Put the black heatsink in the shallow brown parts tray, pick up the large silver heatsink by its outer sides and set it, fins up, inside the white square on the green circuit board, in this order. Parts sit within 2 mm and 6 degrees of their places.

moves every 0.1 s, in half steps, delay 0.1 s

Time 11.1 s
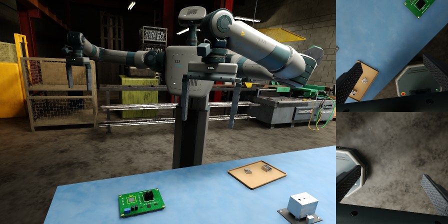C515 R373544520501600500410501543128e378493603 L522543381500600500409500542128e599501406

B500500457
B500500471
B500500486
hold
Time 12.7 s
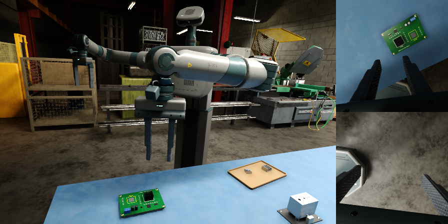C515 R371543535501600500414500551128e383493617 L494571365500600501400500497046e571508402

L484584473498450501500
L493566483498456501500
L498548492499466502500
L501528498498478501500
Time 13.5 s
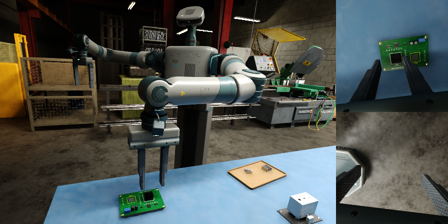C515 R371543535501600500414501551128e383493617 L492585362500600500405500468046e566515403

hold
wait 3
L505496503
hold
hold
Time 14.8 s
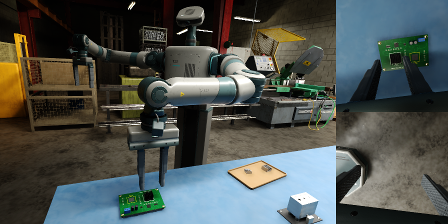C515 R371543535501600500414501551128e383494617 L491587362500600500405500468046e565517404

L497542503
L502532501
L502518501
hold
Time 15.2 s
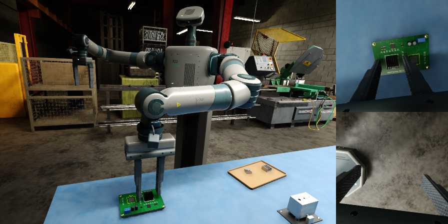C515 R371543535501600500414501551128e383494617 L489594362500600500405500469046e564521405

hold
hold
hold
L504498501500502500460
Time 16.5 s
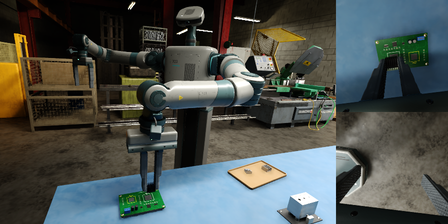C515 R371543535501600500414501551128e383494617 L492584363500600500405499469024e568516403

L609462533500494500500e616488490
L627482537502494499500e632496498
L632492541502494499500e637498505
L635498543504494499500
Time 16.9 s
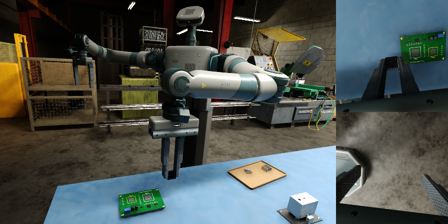C515 R371543535501600500414501551128e383493617 L510579368499600499406499466024e589515402

L633500543502494499500
L635500543502492499500
L635500543502492499500
L635500543
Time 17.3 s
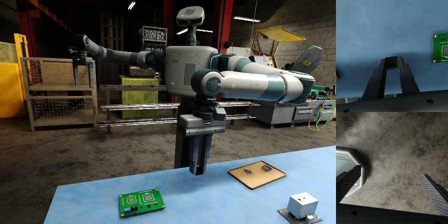C515 R371543535501600500414501551128e383494617 L531579375499600499407499462024e611515406

L635500543504494499500
L634500541502494499500
L632500541502494499500e617480554
L632498541502494499500
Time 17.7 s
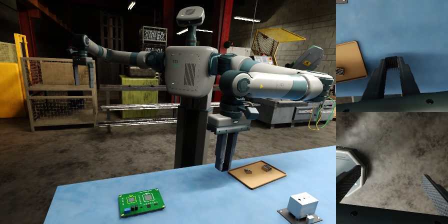C515 R371543535501600500414501551128e383494617 L552579381500600499409499459024e631513414

L633500543502494499500
L633504543502492499500
L621512538
L605520533500494500500
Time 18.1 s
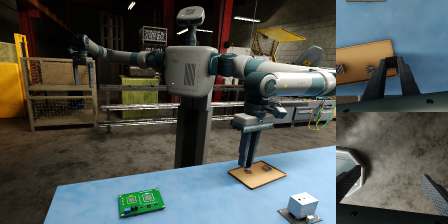C515 R371543535501600500414501551128e383494617 L573580388500600500410499456024e650509426

L578530526500494500500
L551534517
L528530511502496499500
hold
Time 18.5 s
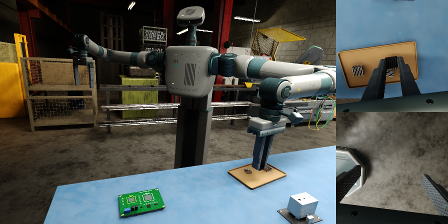C515 R371543535501600500414501551128e383494617 L583585391500600500412500453024e657508432

hold
hold
hold
hold
hold
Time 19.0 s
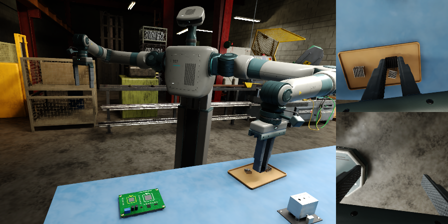C515 R371543535501600500414500551128e383494617 L584586391500600501412500453024e657508432

hold
L500498500
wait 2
L498514501498500501500
L498528501
L499540502
L500542500
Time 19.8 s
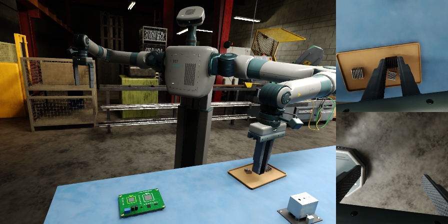C515 R371543535501600500414500551128e383494617 L583590391500600500412500453024e657510432

L501536502
L501528502
hold
hold
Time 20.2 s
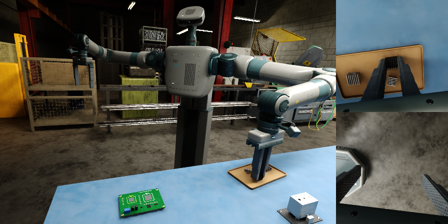C515 R371543535501600500414500551128e383494617 L583595391500600500412500453024e656511432

hold
hold
L501500502500500500515
L501498502500500500514
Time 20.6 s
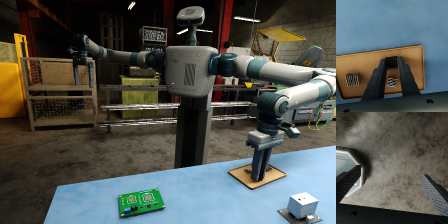C515 R371543535501600500414500551128e383494617 L583595391500600500412500453039e656511432

hold
L502498501
L502496501
L502480501
L503462503500500500508
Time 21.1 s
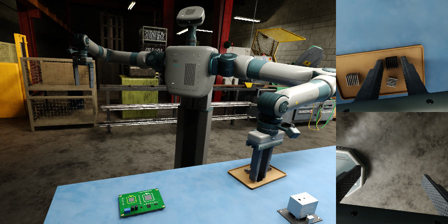C515 R371543535501600500414500551128e383494617 L583595391500600500412500453038e656511432

L514442513500502500500
L529436527
L552452550500504500500
L569474568500506500500
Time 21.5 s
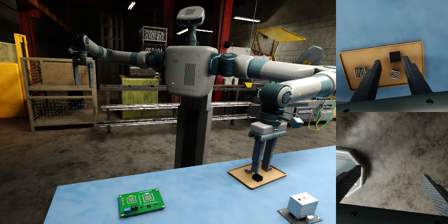C515 R371543535501600500414500551128e383494617 L587586394500600500411500454046e661507436

L575496572500508500500
L569506566502508499500
L552516550502508499500
L534520532502506499500
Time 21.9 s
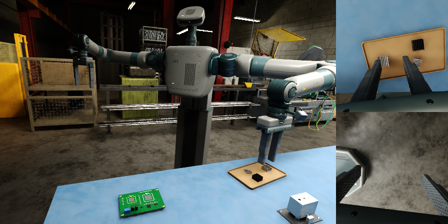C515 R371543535501600500414500551128e383494617 L598586405500600500409500458046e670502447

L518516518
hold
hold
hold
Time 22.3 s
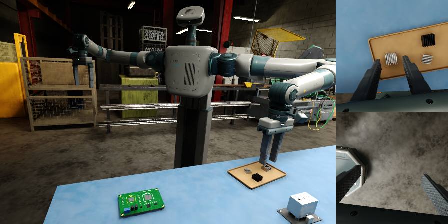C515 R371543535501600500414500551128e383495617 L600588407500600500409500459046e671501449

hold
L501518502
L502534501
L502542501
L502536501
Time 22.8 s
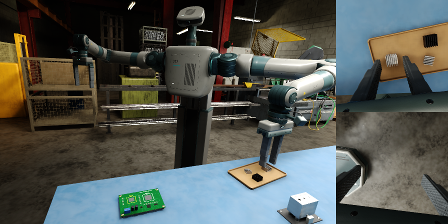C515 R371543535501600500414500551128e383495617 L600592407500600500409500459046e671502448

L501522502
L501510502
hold
hold
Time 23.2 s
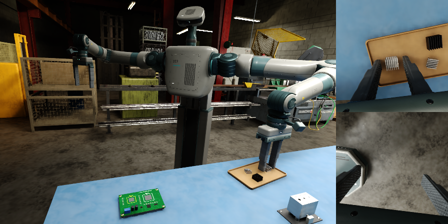C515 R371543535501600500414500551128e383494617 L600595407500600500409500459046e670503447

hold
L502498501500500500460
L501498502500500500460
L501498502500500500460
hold
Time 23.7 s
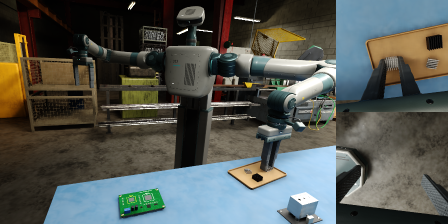C515 R371543535501600500414500551128e383495617 L600595407500600500409500459024e670503447

L500488500
L502470499
L495444497
L484422496
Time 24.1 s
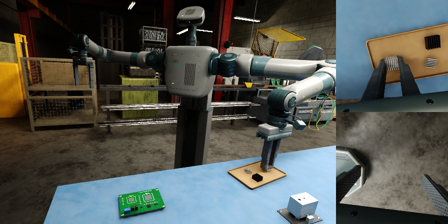C515 R371543535501600500414500551128e383495617 L600592407500600500409500459024e671502448

L458418485
L426434473500502500500
L399456460500504500500e429528412
L382478452e411534400
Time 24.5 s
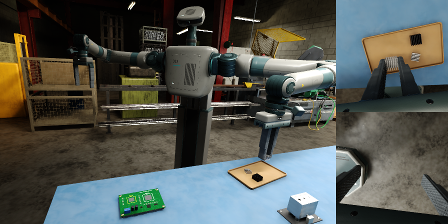C515 R371543535501600500414500551128e383495617 L590581403500600500409500460024e666504441

L376490450500504500500
L374496451
L374498453498504501500
L374498451
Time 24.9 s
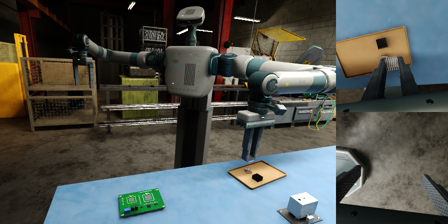C515 R371543535501600501414500551128e383495617 L570580395500600501408500461024e649509425

L374498451
L371498449498502501500
L372498451498504501500
L372498451
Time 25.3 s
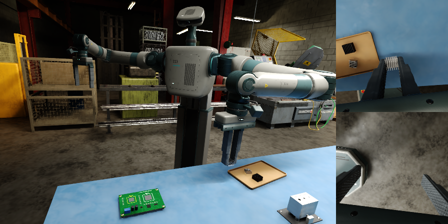C515 R371543535501600501414500551128e383494617 L549580386500600501407500463024e630514413

L374498451
L374498451498502501500e369504456
L374498451498504501500
L374498451
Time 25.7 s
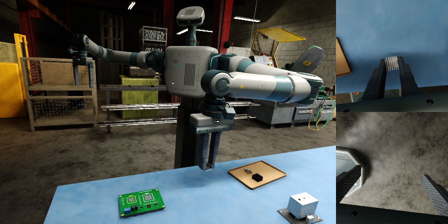C515 R371543535501600501414500551128e383494617 L529580378500600501407501464024e609515406

L374498451
L373498449497502503500
L375502448497504503500
L376508450
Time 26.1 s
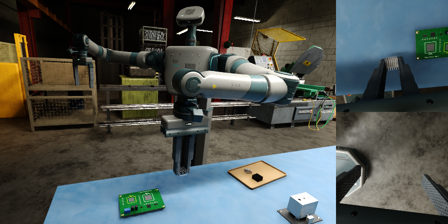C515 R371543535501600501414500551128e383494617 L508580370500600501406500466024e587516402

L387520455498504501500
L408534462
L436544472
L464544483496502501500
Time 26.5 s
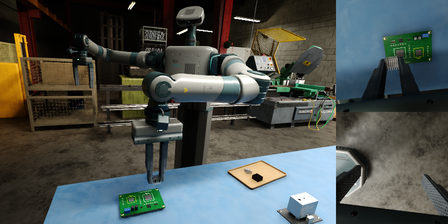C515 R370544535501600501414500551128e383494617 L491584363500600501405501467024e566517404

L485536492
L497520497499502502500
hold
hold
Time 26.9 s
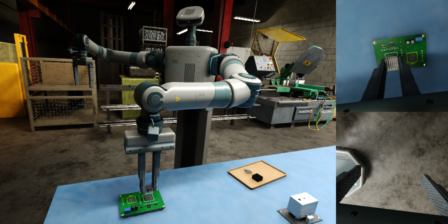C515 R371543535501600500414500551128e383494617 L489589362500600500405500468024e564519405

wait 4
L504498501
hold
L504498501
hold
hold
L504506501e492500500
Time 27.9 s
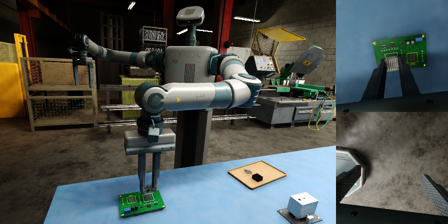C515 R371543535501600500414501551128e383494617 L489589362500600500405500468024e564519404

L504516501e494502502
L502524501
L503528503
L503524503
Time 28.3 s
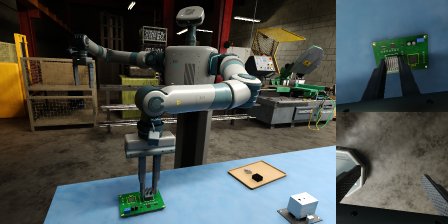C515 R371543535501600500414501551128e383494617 L489592362500600500405500468024e564520405

L502516501
hold
hold
hold
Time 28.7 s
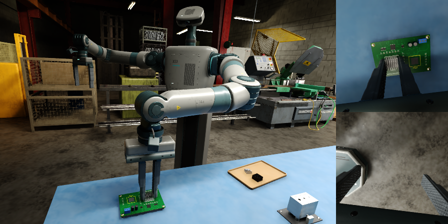C515 R371543535501600500414501551128e383493617 L489594362500600500405500468024e564521405

L502500501500500500518
hold
hold
hold
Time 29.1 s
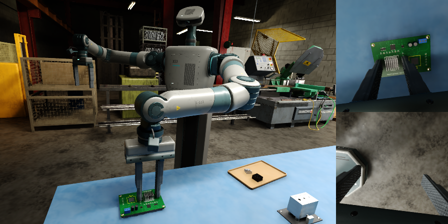C515 R371543535501600500414501551128e383494617 L489595362500600500405500468042e563521405

L502494501
L502476501
L502452501
L502422501
L502402501
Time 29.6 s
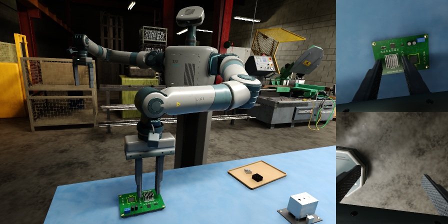C515 R371543535501600500414501551128e383493617 L489589362500600500405500468042e564519404

L504400501
L504412501
L504442501
L502468501
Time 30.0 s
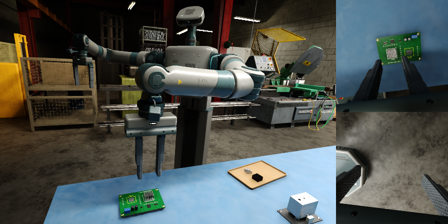C515 R371543535501600500414501551128e383493617 L489575362499600500405499468042e565512403

L502488501
hold
hold
hold
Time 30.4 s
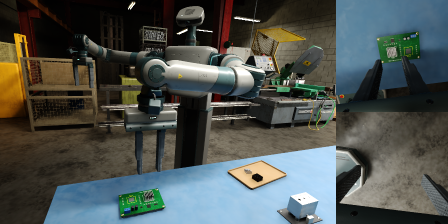C515 R371543535501600500414501551128e383494617 L489573362500600500405500468042e564511403

hold
hold
hold
hold
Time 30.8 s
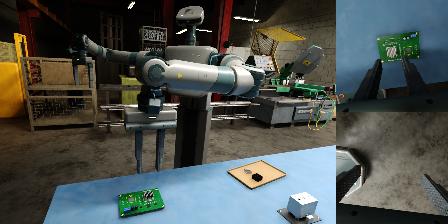C515 R371543535501600500414501551128e383493617 L489573362500600500405500468042e564511403

hold
